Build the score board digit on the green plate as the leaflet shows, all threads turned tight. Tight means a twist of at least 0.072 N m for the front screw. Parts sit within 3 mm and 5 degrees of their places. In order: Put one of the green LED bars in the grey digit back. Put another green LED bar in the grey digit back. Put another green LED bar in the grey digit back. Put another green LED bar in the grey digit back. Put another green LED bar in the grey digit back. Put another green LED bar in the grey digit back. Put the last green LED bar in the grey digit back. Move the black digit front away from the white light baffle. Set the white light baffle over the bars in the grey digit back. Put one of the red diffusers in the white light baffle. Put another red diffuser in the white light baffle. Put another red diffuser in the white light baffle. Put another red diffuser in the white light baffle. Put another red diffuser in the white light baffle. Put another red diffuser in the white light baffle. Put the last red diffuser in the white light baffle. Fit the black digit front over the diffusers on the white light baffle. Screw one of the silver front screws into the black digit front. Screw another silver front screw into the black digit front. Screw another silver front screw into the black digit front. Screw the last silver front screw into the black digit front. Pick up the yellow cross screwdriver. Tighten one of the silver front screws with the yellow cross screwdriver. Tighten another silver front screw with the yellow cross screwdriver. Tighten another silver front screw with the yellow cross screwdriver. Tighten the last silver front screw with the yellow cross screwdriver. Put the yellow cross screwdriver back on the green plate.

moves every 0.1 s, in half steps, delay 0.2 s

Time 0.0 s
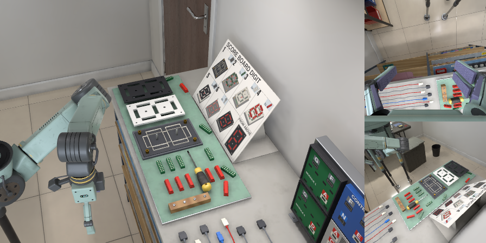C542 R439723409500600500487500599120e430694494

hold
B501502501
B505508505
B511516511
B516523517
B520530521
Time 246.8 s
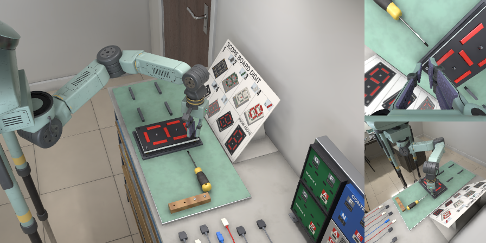C542 R513755516500600500407500536015e438708565

R500500419500428500500
R500500419500426500500
R500500422499428499500
R500500422499430499500
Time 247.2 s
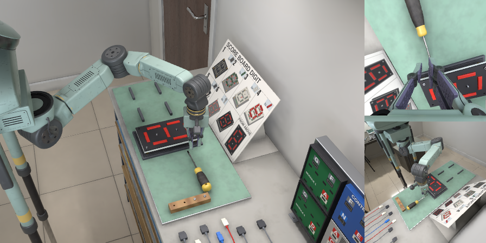C542 R512754500500600501401500486015e444704558

R500500422500428500500
R500500422499428501500
R498500421499426499500
R498500421499426499500
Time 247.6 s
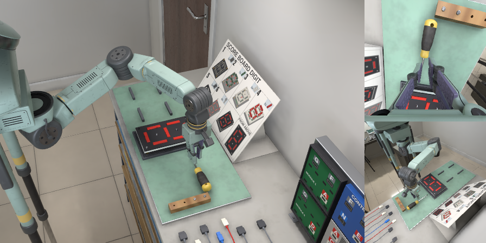C542 R512754484500600501420500440015e450700549

R500498419499428499500
R502500422500428500500e529500449
R500500422500428500500e532508447
R499504428500432500500e526504449
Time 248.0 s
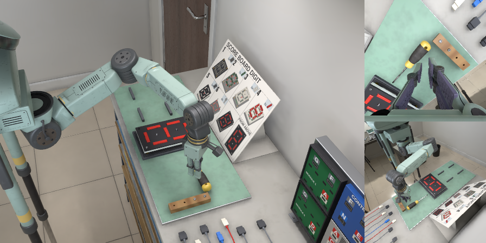C542 R512754467500600500462500408015e456697538

R499508436499440499500e520500455
R501516452499456499500
R499526473499474499500
R500528492
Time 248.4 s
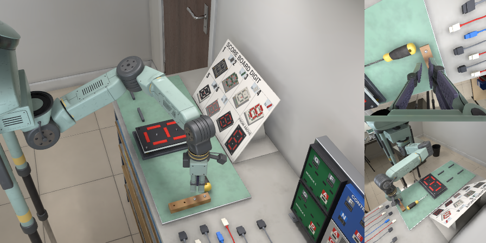C542 R512756454500600500503500400015e461698528

R500520500
R500508500
R500504500
hold
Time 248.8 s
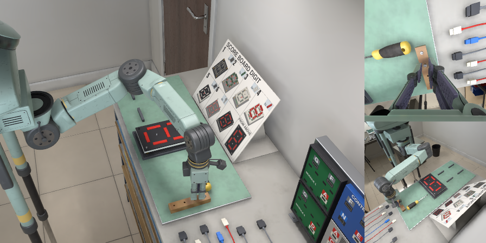C542 R512760453500600500508500400015e462700528

hold
hold
R500510500
R499520501
R499522501
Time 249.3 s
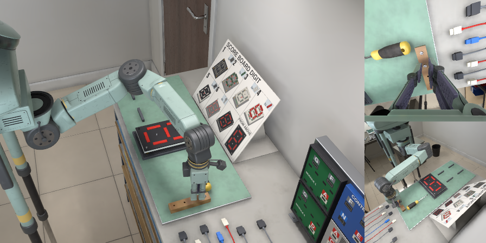C542 R512760453501600500508500400015e462700528

R500516500
R500512500
R500508500
R500504500
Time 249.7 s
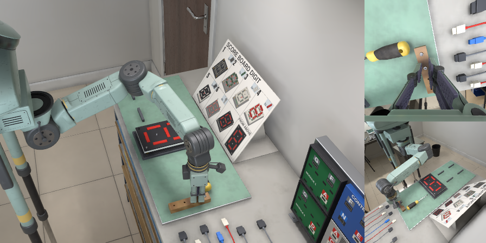C542 R512764453500600500508500400015e462702528

hold
R500500500500500500485
hold
hold
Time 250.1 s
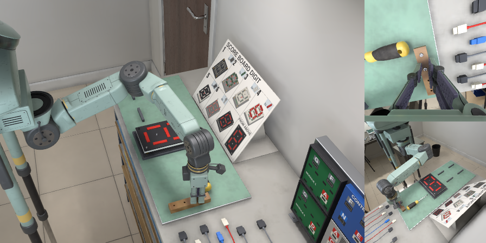C542 R512765453500600500508500400015e462702528

hold
hold
hold
hold
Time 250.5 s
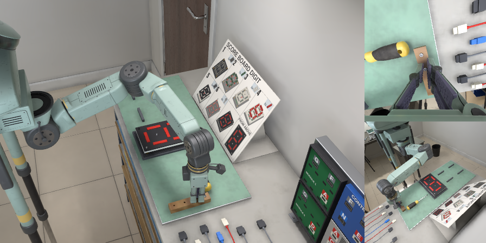C542 R512765453500600500508500400008e462702528

hold
R499486499
R499468499
R500448500
R501440504501496501500
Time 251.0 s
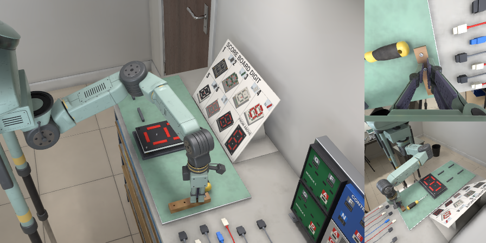C542 R512763453500600500508500400008e462700528

R498446521501486501500e490484510
R495462544500470500500e487504535
R493482582500446500500e471502565
R492494612499424501500
